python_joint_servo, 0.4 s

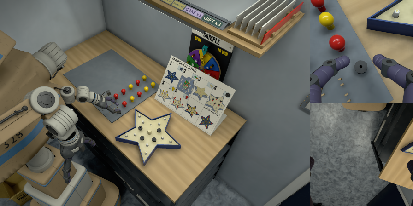R joints 128 -8 -100 78 -84 40 85, 347 -21 403, 0 0 -100, 0 100 0, 126, tips 0 -74 146, 0 74 147. L joints -50 -10 15 130 17 -38 101, 178 448 70, 51 47 -72, 67 -74 0, 31, tips 0 24 146, 0 -24 147. Torso joints 666. Base. Camera 718 -253 1158, -25 58 -77, 91 41 1
right.servo_j([2.238, -0.144, -1.737, 1.358, -1.463, 0.699, 1.483])
right.gripper.move(0.126)
right.move_thumb(0.000, -0.074, 0.146)
right.move_index(0.000, 0.074, 0.147)
left.servo_j([-0.866, -0.175, 0.261, 2.273, 0.294, -0.669, 1.766])
left.gripper.move(0.031)
left.move_thumb(0.000, 0.024, 0.146)
left.move_index(0.000, -0.024, 0.147)
torso.move(0.666)
base.move(0.000, 0.000, 0.000)

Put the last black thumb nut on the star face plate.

right.servo_j([2.237, -0.142, -1.737, 1.359, -1.463, 0.698, 1.482])
left.servo_j([-0.899, 0.008, 0.287, 2.132, 0.100, -0.594, 1.970])
left.move_thumb(0.000, 0.025, 0.146)
left.move_index(0.000, -0.023, 0.147)
